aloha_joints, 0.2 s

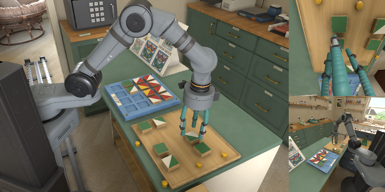R joints 58 17 34 96 -15 58 -3, 246 -509 50, 0 0 -100, -100 -5 0, 60. Torso joints 733. Base. Camera -411 -568 671, 76 29 -58, 36 -93 0
[1.016, 0.290, 0.589, 1.683, -0.267, 1.015, -0.056, 0.47, 0.733, 0.000, 0.000, 0.000]

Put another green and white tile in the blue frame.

[1.012, 0.295, 0.603, 1.693, -0.258, 0.987, -0.049, 0.47, 0.733, 0.000, 0.000, 0.000]
